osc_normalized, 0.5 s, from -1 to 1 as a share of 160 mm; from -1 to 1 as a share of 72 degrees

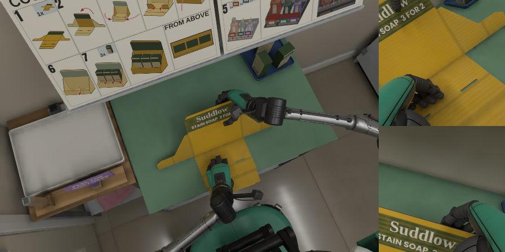R 562 -57 148, -6 44 -90, 98 -14 -13, 50, tips 15 14 124, 21 79 125, 4 79 125, -12 80 122, -28 82 109. L 386 0 19, -5 -21 -98, -97 22 0, 80, tips 15 0 124, 21 -94 126, 4 -95 125, -12 -95 121, -28 -95 107. Base. Camera 327 168 1134, 24 -11 -97, -42 -91 0

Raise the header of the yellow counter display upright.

[0.120, -0.009, -0.068, 0.039, 0.012, -0.010, -0.05, 0.000, 0.000, 0.000, 0.000, 0.000, 0.000, 0.000, 0.000, 0.000, 0.000, 0.000, 0.000, 0.000, 0.000, 0.000, 0.000, 0.000, 0.000, 0.000, 0.000, 0.000, -0.64, 0.000, 0.000, 0.000, 0.000, 0.000, 0.000, 0.000, 0.000, 0.000, 0.000, 0.000, 0.000, 0.000, 0.000, 0.000, 0.000, 0.000, 0.000]
